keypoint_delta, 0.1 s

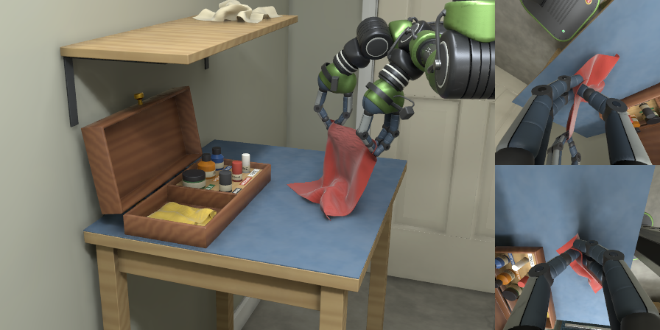R 204 410 1466, -6 99 15, 95 10 -29, 0, tips 0 -4 145, 12 2 146, -12 4 147. L 271 408 1276, -7 98 18, -92 1 -39, 0, tips 0 2 143, 12 -1 146, -12 -4 148. Base. Camera 559, 0 33 94, 100 0 0

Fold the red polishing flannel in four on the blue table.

R517517505498498503498499503t500529481i500478488m500477487 L517516504501500504501500503t500476485i500519488m500525486
